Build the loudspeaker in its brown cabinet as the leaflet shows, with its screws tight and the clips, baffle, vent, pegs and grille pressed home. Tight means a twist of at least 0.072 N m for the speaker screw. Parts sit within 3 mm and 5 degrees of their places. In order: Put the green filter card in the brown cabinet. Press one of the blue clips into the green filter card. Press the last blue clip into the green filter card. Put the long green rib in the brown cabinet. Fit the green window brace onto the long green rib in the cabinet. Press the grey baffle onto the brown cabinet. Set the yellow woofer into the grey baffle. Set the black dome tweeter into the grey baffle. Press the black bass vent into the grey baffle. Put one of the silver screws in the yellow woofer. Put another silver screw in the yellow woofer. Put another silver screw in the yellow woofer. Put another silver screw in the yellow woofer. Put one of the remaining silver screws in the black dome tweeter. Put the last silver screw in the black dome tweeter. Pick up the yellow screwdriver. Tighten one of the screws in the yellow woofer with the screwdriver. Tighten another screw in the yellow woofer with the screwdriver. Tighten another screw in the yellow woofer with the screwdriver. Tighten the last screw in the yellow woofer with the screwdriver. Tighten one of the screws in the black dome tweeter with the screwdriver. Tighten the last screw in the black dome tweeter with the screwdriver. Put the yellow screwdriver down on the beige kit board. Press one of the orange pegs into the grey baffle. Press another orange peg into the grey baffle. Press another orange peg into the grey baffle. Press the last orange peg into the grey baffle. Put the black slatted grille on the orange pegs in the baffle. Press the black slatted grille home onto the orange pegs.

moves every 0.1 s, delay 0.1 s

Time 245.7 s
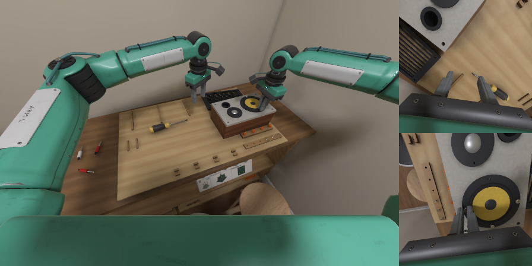C551 R571602373500600500462500593008e634540306 L497595383501600500439501420052e418546334 E500550

hold
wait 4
R499502499
R499505499
hold
hold
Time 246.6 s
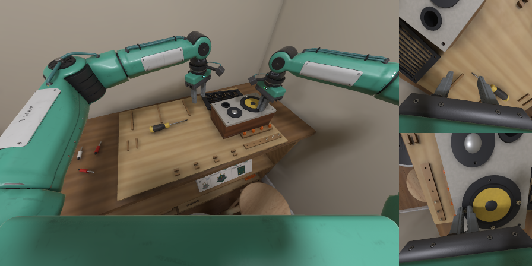C551 R571604373500600500462500593008e634541306 L496595383501600500439501420052e418546334 E500550

hold
R499500499500500500510
R499500499500500500507
hold
hold
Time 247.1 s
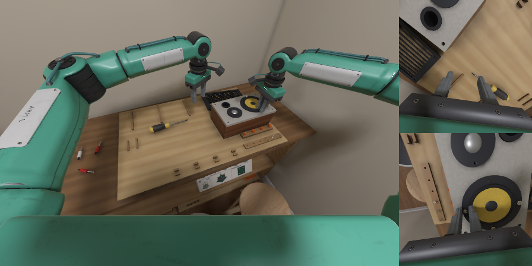C551 R571604373500600500462500593015e634541306 L496595383501600500439501420052e418546334 E500550

R500496498
R501489497
R504486487500500500505
R511491469
R515505458500501500500e523502472
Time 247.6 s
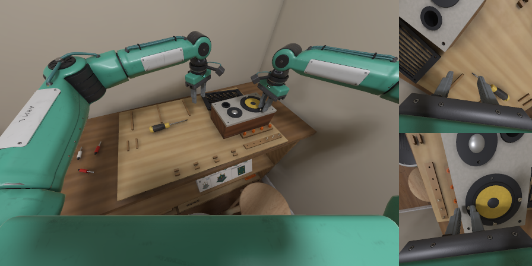C551 R573600369500600500463500593020e636540304 L497595382501600500439500420052e418546333 E500550

R515521459
R512534465500501499500
R509543472
R507540479
R504530485
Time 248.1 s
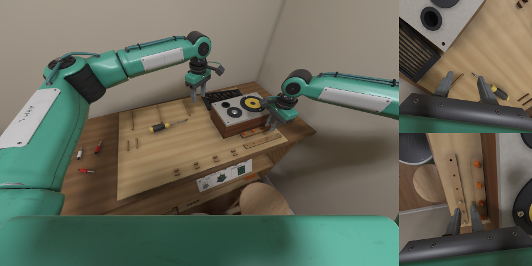C551 R579615352501600500464500593020e646545291 L496595383501600500439501420052e418546334 E500550

R502517491
R501507495500501500500
hold
hold
hold
R499504500
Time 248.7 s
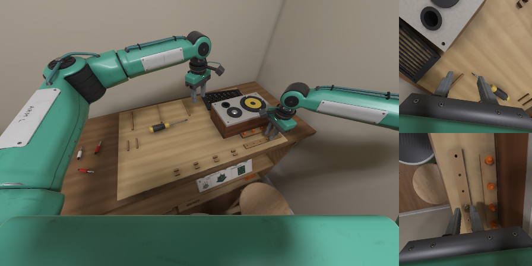C551 R581622349500600500465500594020e648549288 L496595383501600500439501420052e418546334 E500550

R499509500
R499511499500499500500
R499509499e498501504
R499505499e498500503
Re498499503
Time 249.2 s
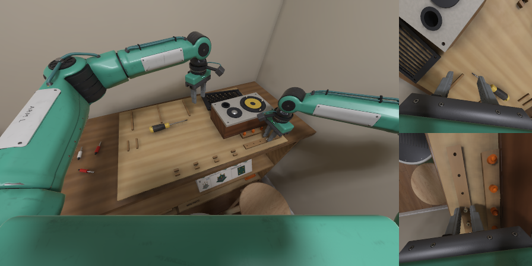C551 R581627349500600500464501593020e648551289 L496595383501600500439500420052e418546334 E500550

hold
hold
hold
R500499499500500500480
hold
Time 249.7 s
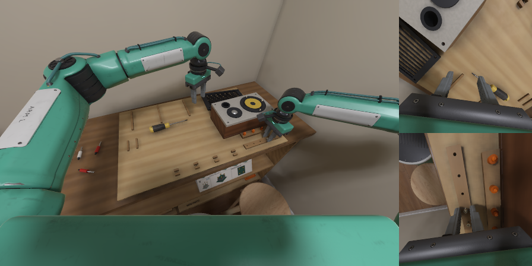C551 R581627349500600500464500593018e648550289 L496595383501600500439501420052e418546334 E500550

hold
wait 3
R499497499
R499490499
R498481500
R494470506
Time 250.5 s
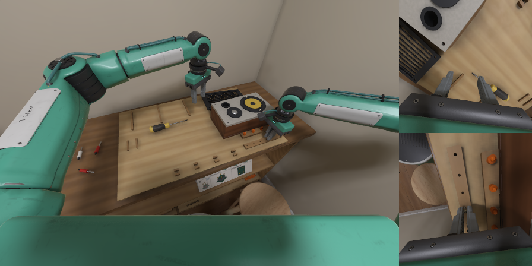C551 R581625349500600500464501593008e648550289 L496595383501600500439500420052e418546334 E500550

R489460512
R484455517e486481518
R480455520
R477460524
R475468528
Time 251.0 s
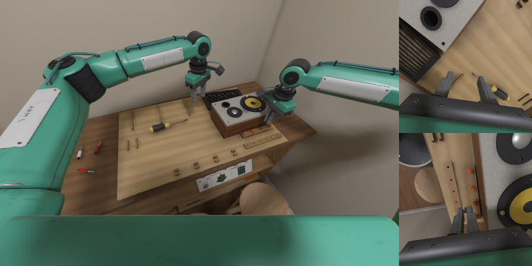C551 R574604357500600500464501593008e644542295 L496595383501600500439501420052e418546334 E500550

R471480533500499500500
R467491537e464491537
R465497539
R467497536
R477501525
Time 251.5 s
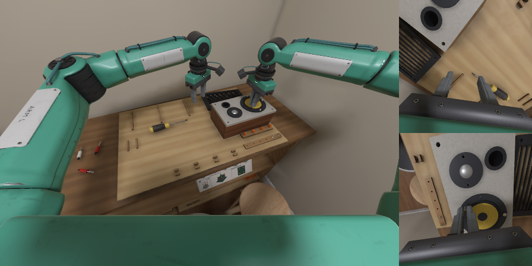C551 R558597376500600499463502593008e627536311 L496595382501600500439501420052e418546333 E500550

R488505513
R496505504
R499501500501499500500
hold
hold
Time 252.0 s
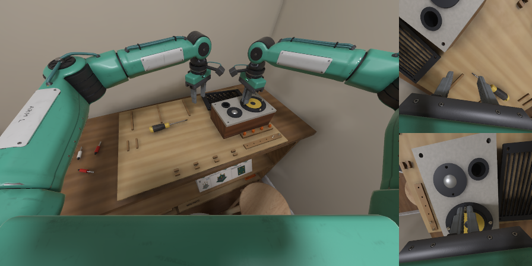C551 R553599381500600500462500593008e620538317 L497595382501600500439501420052e418546333 E500550

R499502499
R499505499500501500500
R499507499
R500507499
hold
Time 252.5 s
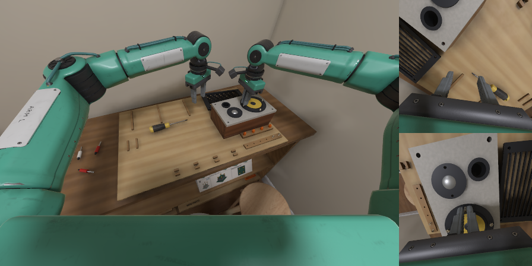C551 R553601381500600500463500593008e620538317 L497595382501600500439501420052e418546333 E500550

hold
R499499499
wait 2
R499502499
R499505499
R499504499
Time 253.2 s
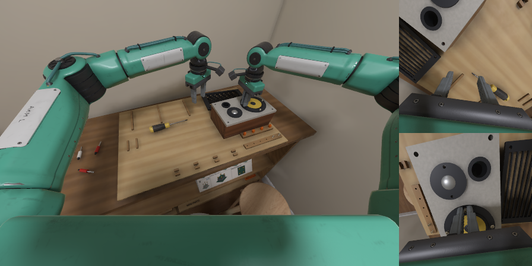C551 R553603381500600500463500593008e620539318 L497595382501600500439501420052e418546333 E500550

hold
hold
R499500499500500500510
R499500499500500500507
hold
hold
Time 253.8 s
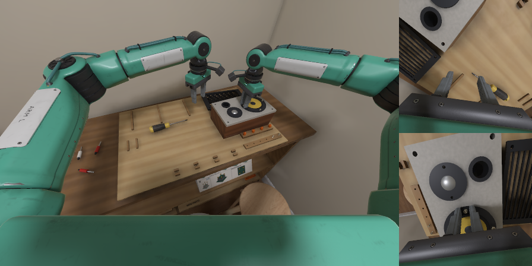C551 R553604381500600499463501593018e620540318 L497595382501600500439501420052e418546333 E500550

R500494498
R501487497
R509486491501500500505e507492493
R522490481
R533495472
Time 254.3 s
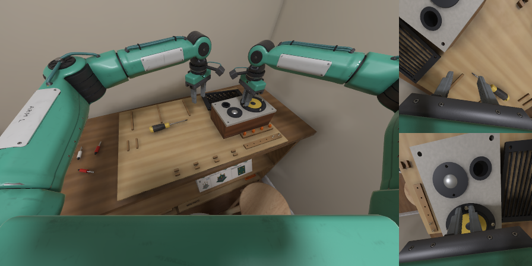C551 R555600380500600500463500593015e622538316 L497595382501600500439501420052e418546333 E500550

R539498467
R540502466499501500500
R539504467
R535513470e527507467
R529526474
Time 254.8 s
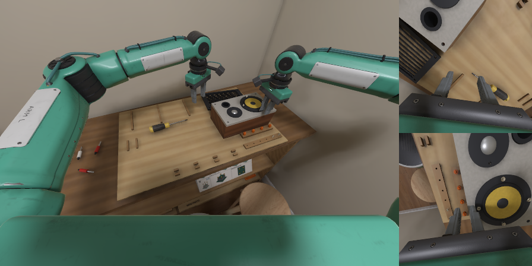C551 R574600364500600500464500593020e640540299 L496595382501600500439501420052e418546334 E500550

R524536478
R521540481
R517536484
R511526488500501500500
R506514493
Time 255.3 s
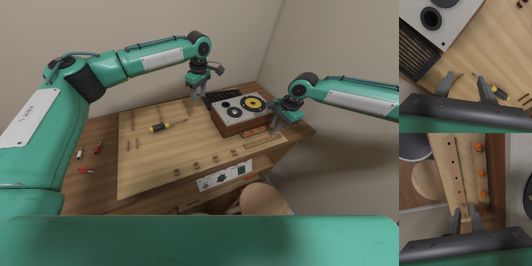C551 R587618353500600499464501593020e649548286 L496595383501600500439501420052e418546334 E500550

R502505497
hold
hold
R499499499
R499501499
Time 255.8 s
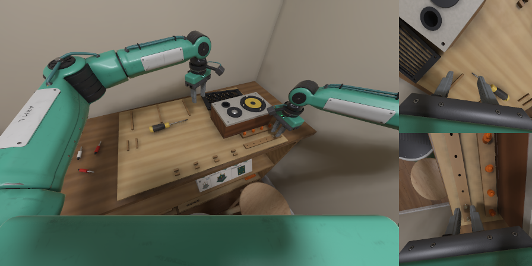C551 R589622352500600499465500594020e651549285 L496595383501600500439501420052e418546334 E500550

R499506499500500499500
R499510499
R499511499
R499508499
hold
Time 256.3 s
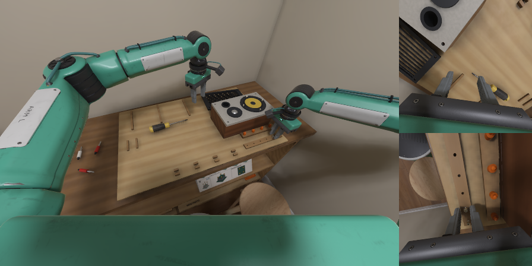C551 R589626352501600499465501594020e650551286 L496595383501600500439501420052e418546334 E500550

hold
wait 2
R500499499
R500499500501500500480e498497503
hold
hold
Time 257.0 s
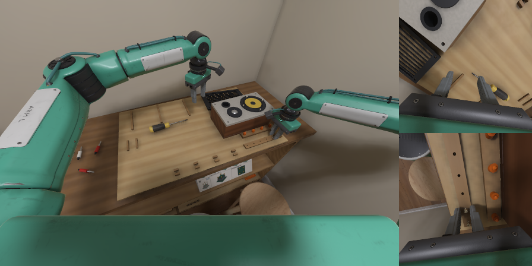C551 R589627352501600500465500594012e650551286 L496595383501600500439500420052e418546334 E500550

R500499498
hold
hold
R499496499
R499489499
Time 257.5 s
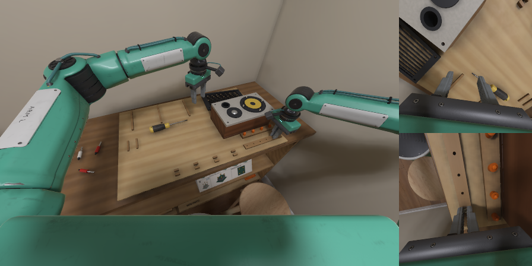C551 R589627352501600500465500593008e650551286 L496595383501600500439500420052e418546334 E500550

R497481500
R489469505
R480460509
R473455512499499500500e485481522
R470456514
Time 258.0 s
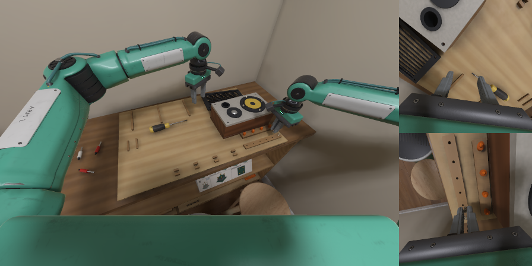C551 R585616354501600500465500594008e648547288 L496595383501600500439501420052e418546334 E500550

R465461517
R461469519
R456481521
R452490522500499500500e464491538
R451495523e461491537
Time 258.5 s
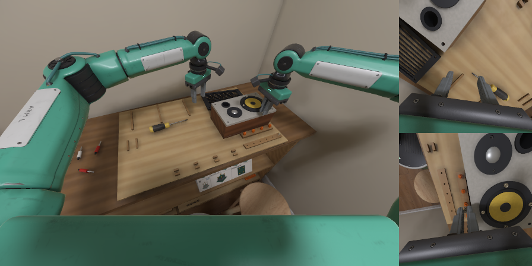C551 R567598364501600499464501593008e636538303 L496595383501600500439501420052e418546334 E500550

R454496522e462494533
R468502515e472499523
R483506507e484503513
R494505502
hold
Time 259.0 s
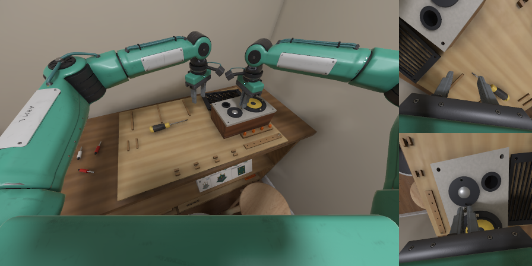C551 R548598373501600499463501593008e621536316 L497595382501600500439501420052e418546333 E500550

hold
hold
hold
R499503498500499500500
R499506498
R500508499
